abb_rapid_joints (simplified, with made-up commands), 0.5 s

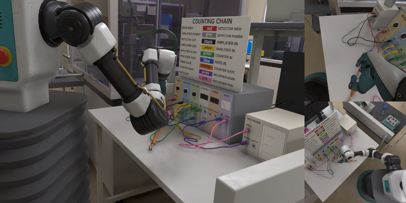R joints 15 31 117 48 -103 29, 423 -279 946, -33 32 -89, 94 2 -34, 16, tips 17 26 107, 17 69 108, 6 44 74, -10 40 66, -21 39 60. Torso joints 380. Base. Camera -636 -507 1266, 95 18 -27, 20 -98 3
MoveAbsJ [14.5,31.3,116.6,48.0,-103.5,28.7], v10, fine, tool0;
g_MoveTo 15.6;
Set_thumb [17.2,25.7,106.6];
Set_index [17.4,68.9,107.6];
Set_middle [6.4,43.6,74.3];
Set_ring [-9.7,39.8,65.8];
Set_little [-21.1,38.6,59.8];
Set_torso [380.2];
Set_base [0.0,0.0,0.0];

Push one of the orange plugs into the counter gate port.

MoveAbsJ [14.8,30.6,116.6,47.3,-104.1,28.5], v100, fine, tool0;
g_MoveTo 15.7;
Set_thumb [17.1,25.5,106.6];
Set_middle [6.4,43.8,73.8];
Set_ring [-9.7,39.8,65.7];
Set_little [-20.8,38.6,59.9];
Set_base [-63.4,-38.0,10.7];
